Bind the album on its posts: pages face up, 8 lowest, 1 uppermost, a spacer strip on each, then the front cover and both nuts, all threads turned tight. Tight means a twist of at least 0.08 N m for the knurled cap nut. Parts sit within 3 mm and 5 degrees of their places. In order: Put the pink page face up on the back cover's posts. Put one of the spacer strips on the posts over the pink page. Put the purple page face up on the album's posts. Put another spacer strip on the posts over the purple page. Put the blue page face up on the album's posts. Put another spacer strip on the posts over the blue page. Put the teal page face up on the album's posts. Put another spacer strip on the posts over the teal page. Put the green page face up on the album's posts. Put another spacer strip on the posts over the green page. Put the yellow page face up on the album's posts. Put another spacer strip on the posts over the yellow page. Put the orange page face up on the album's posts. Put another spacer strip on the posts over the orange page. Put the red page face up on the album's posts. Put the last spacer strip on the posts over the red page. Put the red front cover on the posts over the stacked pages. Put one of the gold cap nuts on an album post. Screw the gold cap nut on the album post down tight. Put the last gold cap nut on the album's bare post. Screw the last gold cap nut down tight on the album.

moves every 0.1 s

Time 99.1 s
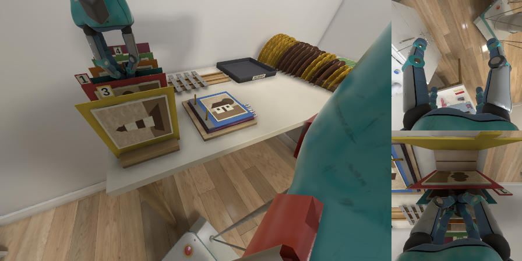C546 R464527317498600501407498538005t500491624i511500623m500509624r490500624e531480345 L371475195500600499571501570126t500573623i573500623m500427623r427500623e397440129 E455546

Rt500499499i497500500r501500499
Rt500515492i483500489m500480488r517500488
R500497499t500526483i469500474m500466474r532500473
R500487499t500531474i461500458m500459459r539500458
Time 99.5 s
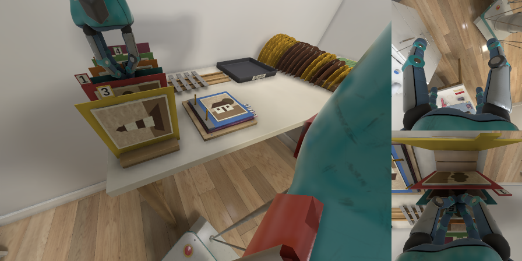C546 R464527317499600501407498538002t500492623i509500624m500508623r493500623e531479345 L371475195500600499571501570126t500573623i573500623m500427623r427500623e397440129 E455546

R502474501499501500500m500461460r538500460
R512465509497503502500i462500459m500461459
R525463517495505504500
R537467525492508506500
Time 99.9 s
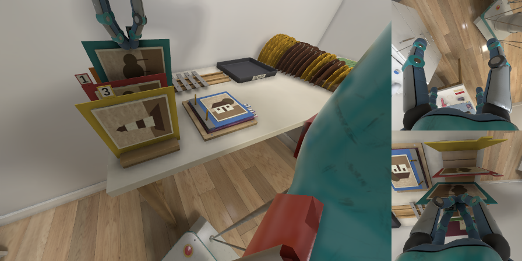C546 R469514321495600497409497542002t500492623i509500624m500507623r493500622e539473348 L371475195500600499571501570126t500573623i573500623m500427623r427500623e397440129 E455546

R544474530488511507500
R548482531485513507500
R548490529483514508500
R544497524482514508500
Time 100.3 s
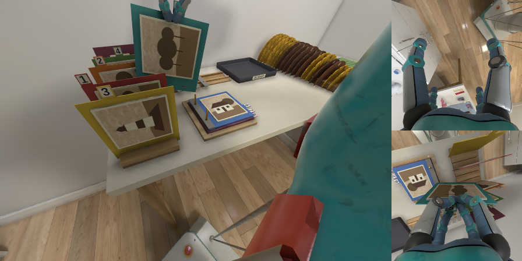C546 R491506335479594475421499561002t500492623i509500624m500507623r493500622e570470349 L371475195500600499571501570126t500573623i573500623m500427623r427500623e397440129 E455546

R540502519481515507500
R536507515480515507500
R533511513480514507500
R532513510479514507500e537492481
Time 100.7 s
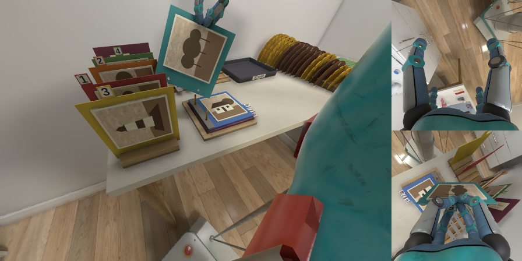C546 R504509340464583456433510574002t500492623i509500624m500507623r493500622e593468341 L371475195500600499571501570126t500573623i573500623m500427623r427500623e397440129 E455546

R530515508479515507500e532491481
R528516506480515507500
R527517504480515507500
R525518502480515507500
